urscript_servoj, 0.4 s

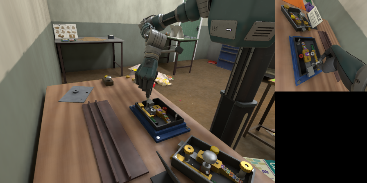R joints 61 46 -91 131 42 -53 31, 359 14 86, 0 0 -100, 48 88 0, 1, tips 15 36 124, 16 59 125, 7 44 65, -10 41 59, -22 41 53. Torso joints 814. Base. Camera 508 532 361, -17 -88 -45, -98 17 4
servoj([1.0583, 0.8111, -1.5942, 2.2804, 0.7252, -0.9302, 0.5352])
rq_move(253)
set_thumb([0.015, 0.036, 0.124])
set_index([0.016, 0.059, 0.125])
set_middle([0.007, 0.044, 0.065])
set_ring([-0.010, 0.041, 0.059])
set_little([-0.022, 0.041, 0.053])
set_torso([0.814])
set_base([0.000, 0.000, 0.0000])

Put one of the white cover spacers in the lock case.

servoj([1.0469, 0.8090, -1.5994, 2.2519, 0.7288, -0.8981, 0.5151])
rq_move(254)
set_thumb([0.016, 0.043, 0.122])
set_index([0.017, 0.052, 0.123])
set_middle([0.007, 0.044, 0.066])
set_ring([-0.011, 0.041, 0.059])
set_little([-0.021, 0.041, 0.053])
set_base([0.000, 0.000, -0.0001])
